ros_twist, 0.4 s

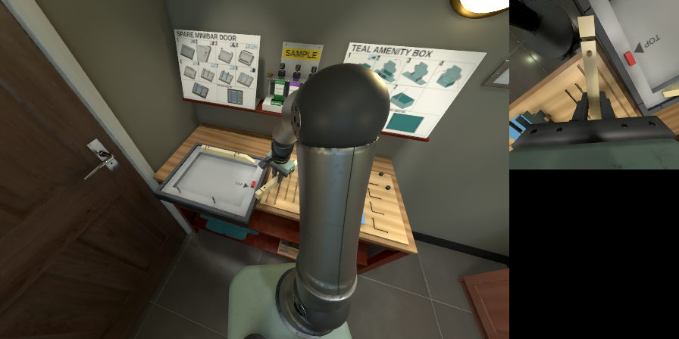R 450 22 125, 0 0 -100, 77 64 0, 19. Base. Camera 10 145 697, 65 -4 -75, -6 -100 0

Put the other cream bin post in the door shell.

twist: {linear: {x: 0.002, y: 0.293, z: 0.004}, angular: {x: 0.00, y: 0.00, z: -0.96}}
gripper: {position: 0.000}
cmd_vel: {linear: {x: 0.000, y: 0.000}, angular: {z: 0.000}}
